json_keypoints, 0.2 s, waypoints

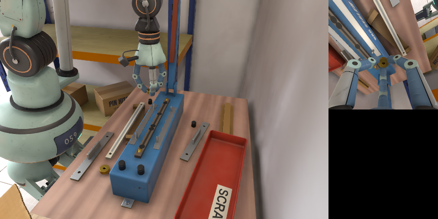R 327 83 129, 1 1 -100, -52 85 0, 19, tips 0 -18 146, 16 9 146, -15 8 146. Base. Camera 570 -490 453, -28 79 -54, 94 33 1
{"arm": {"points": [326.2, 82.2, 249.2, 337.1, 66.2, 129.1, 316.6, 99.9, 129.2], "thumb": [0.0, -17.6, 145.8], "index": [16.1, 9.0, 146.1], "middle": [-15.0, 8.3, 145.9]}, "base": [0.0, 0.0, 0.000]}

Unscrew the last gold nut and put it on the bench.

{"arm": {"points": [287.0, 107.2, 249.1, 293.7, 97.0, 129.1, 280.7, 118.3, 129.1], "thumb": [0.0, -4.4, 139.7], "index": [-2.2, -1.8, 135.4], "middle": [3.7, -1.4, 134.9]}, "base": [-0.6, -0.4, 0.000]}
